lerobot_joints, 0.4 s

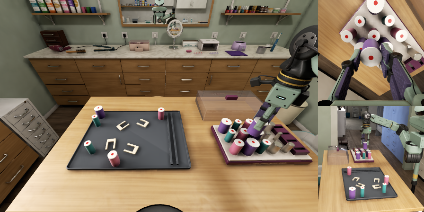R joints 99 110 -69 95 -67 108 -43, 546 -345 164, 0 1 -100, 72 -69 -1, 38. Torso joints 592. Base. Camera 242 1 473, 78 1 -63, 1 -100 0
{"j1.pos": 99.0, "j2.pos": 110.1, "j3.pos": -68.9, "j4.pos": 95.1, "j5.pos": -66.6, "j6.pos": 107.9, "j7.pos": -42.8, "grip.pos": 32, "t1.pos": 591.8, "forward.pos": 0.0, "left.pos": 0.0, "turn_left.pos": 0.0}

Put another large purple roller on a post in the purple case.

{"j1.pos": 101.5, "j2.pos": 109.6, "j3.pos": -72.6, "j4.pos": 84.6, "j5.pos": -71.4, "j6.pos": 108.2, "j7.pos": -57.3, "grip.pos": 24, "t1.pos": 592.1, "forward.pos": -0.1, "left.pos": 0.1, "turn_left.pos": 0.0}
